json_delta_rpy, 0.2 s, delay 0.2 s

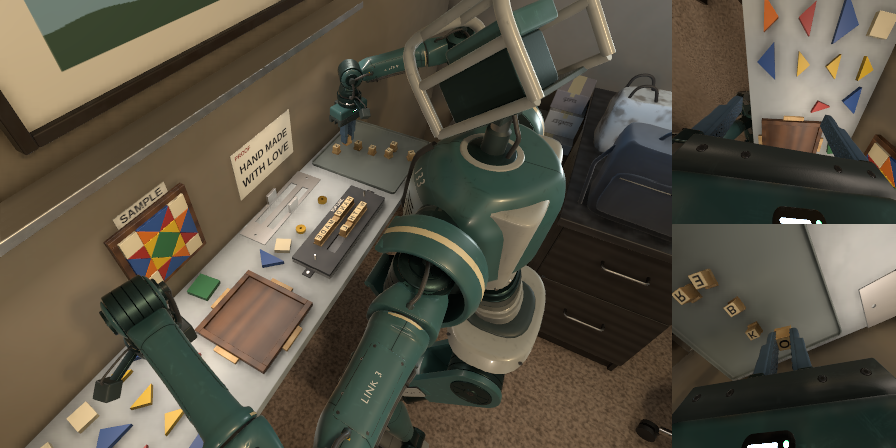R 474 -328 83, 3 -2 -100, 28 96 -1, 17. L 335 484 164, 1 0 -100, 99 -16 1, 110. Base. Camera -19 585 802, 35 -59 -73, -87 -50 -1

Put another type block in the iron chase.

{"right": {"position": {"x": -26.1, "y": 49.3, "z": -1.6}, "rotation": {"roll": -0.9, "pitch": 0.8, "yaw": -11.4}, "grip": 0.08}}
